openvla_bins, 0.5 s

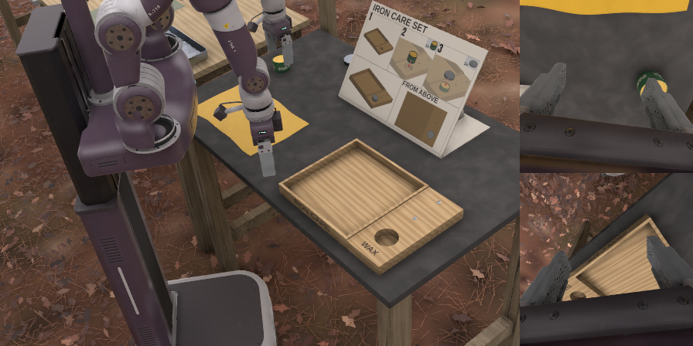R 16 -38 1539, 13 75 65, -8 -64 76, 94. L 62 -368 2040, 14 76 64, -46 -52 72, 94. Base. Camera 1993, -14 -75 -64

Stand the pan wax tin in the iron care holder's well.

128 128 128 128 128 128 255 120 95 194 125 110 112 255 128 128 128
